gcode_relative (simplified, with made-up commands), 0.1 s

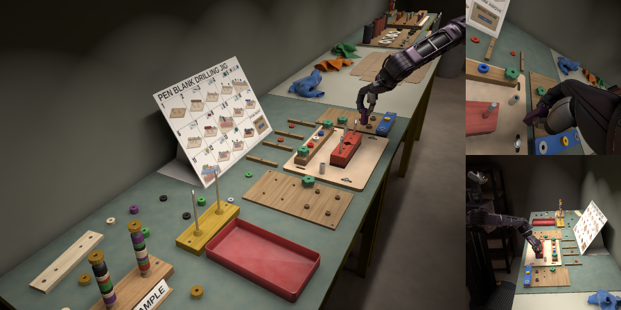R 532 -162 92, -1 -1 -100, 95 -31 0, 13, tips 12 27 104, 19 53 105, 5 53 105, -8 35 47, -18 35 43. Base. Camera -35 866 588, 67 -54 -51, -65 -76 -5

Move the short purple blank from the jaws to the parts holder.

G91 G1 X0.5 Y-0.5 Z-10.9 A0.1 B-0.1 C0.1 S0.0
